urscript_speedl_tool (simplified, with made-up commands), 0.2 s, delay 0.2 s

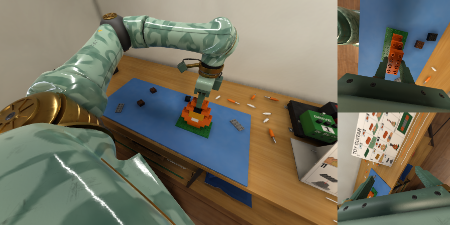R 457 167 -170, 34 74 57, 27 51 -82, 110. L 123 303 319, 0 100 1, 43 -1 90, 31. Base. Head 47 49. Camera 465, 0 76 66, 100 0 0

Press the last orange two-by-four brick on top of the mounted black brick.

right: speedl(in_tool([0.000, 0.000, 0.000, 0.00, 0.00, 0.00]), a=5)
right: rq_move(0)
left: speedl(in_tool([0.007, 0.004, 0.004, 0.00, 0.00, 0.00]), a=5)
left: rq_move(207)
set_base([0.000, 0.000, 0.00])
set_head([0.00, 0.00])
